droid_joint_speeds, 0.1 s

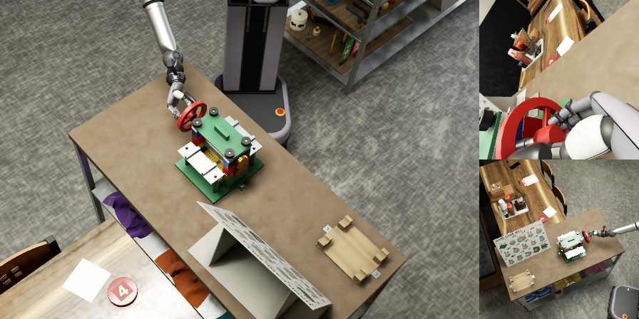R joints 111 69 45 95 -11 12 53, 635 -301 136, 77 64 -1, 51 -62 -60, 23, tips 9 21 106, 18 55 106, 1 58 107, -11 51 102. Torso joints 764. Base. Camera 1795 -279 1646, -54 8 -84, 5 100 6

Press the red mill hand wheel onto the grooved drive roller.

[0.00, 0.00, 0.00, 0.00, 0.00, 0.00, 0.00, 0.90, 0.000, 0.000, 0.000, 0.000, 0.000, 0.000, 0.000, 0.000, 0.000, 0.000, 0.000, 0.000, 0.000, 0.000, 0.000, 0.00]
